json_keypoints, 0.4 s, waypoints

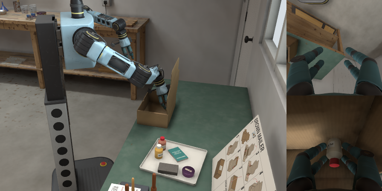R 526 -95 802, 34 -21 -91, 52 86 0, 35, tips 18 -26 131, 19 26 131, -19 26 131, -19 -26 131. L 372 289 982, 27 -2 -96, 1 100 -2, 52, tips 19 34 131, 19 -34 131, -19 -34 131, -19 34 131. Base. Camera -3 -1480 1619, 23 86 -46, 97 -26 1
{"right": {"points": [484.7, -70.0, 911.4, 511.8, -118.8, 801.6, 540.3, -71.6, 801.5], "thumb": [18.2, -25.5, 131.3], "index": [18.6, 25.8, 131.2], "middle": [-18.6, 25.6, 131.4], "ring": [-18.6, -25.6, 131.1]}, "left": {"points": [340.3, 291.4, 1097.5, 372.6, 325.0, 981.1, 371.9, 252.8, 982.5], "thumb": [18.5, 34.3, 131.0], "index": [18.6, -34.1, 131.1], "middle": [-18.6, -34.2, 130.9], "ring": [-18.6, 33.8, 131.0]}, "base": [0.0, 0.0, 0.000]}

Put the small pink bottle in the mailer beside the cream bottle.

{"right": {"points": [470.5, -82.9, 975.1, 495.0, -136.0, 865.3, 528.6, -80.2, 865.2], "thumb": [18.2, -30.5, 131.3], "index": [18.6, 30.8, 131.2], "middle": [-18.6, 30.6, 131.4], "ring": [-18.6, -30.6, 131.1]}, "left": {"points": [340.4, 291.6, 1097.3, 372.8, 325.6, 981.0, 372.0, 252.8, 982.4], "thumb": [18.5, 34.5, 131.1], "index": [18.6, -34.7, 131.2], "middle": [-18.6, -34.6, 130.9], "ring": [-18.6, 34.2, 131.1]}, "base": [0.0, -0.2, 0.000]}
